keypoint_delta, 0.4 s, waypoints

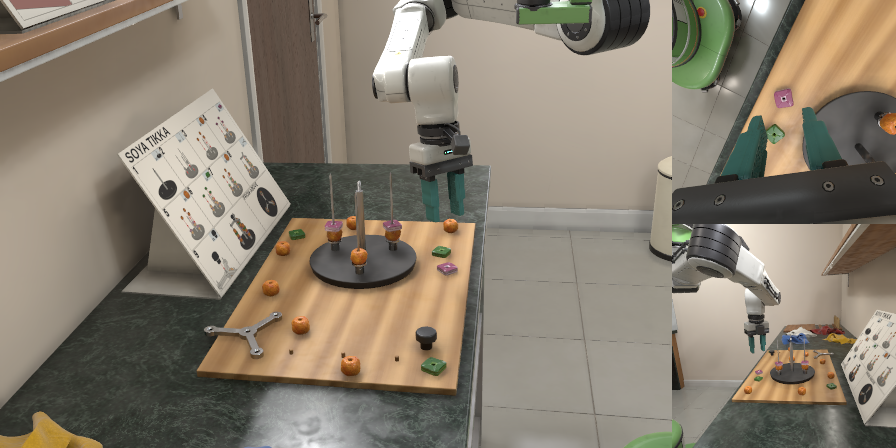R 154 546 1260, 6 99 -11, -89 0 -45, 39. Base. Camera 1494, -2 41 91, 100 6 0

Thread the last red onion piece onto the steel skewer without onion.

R491574531530481436519481438 B500500500
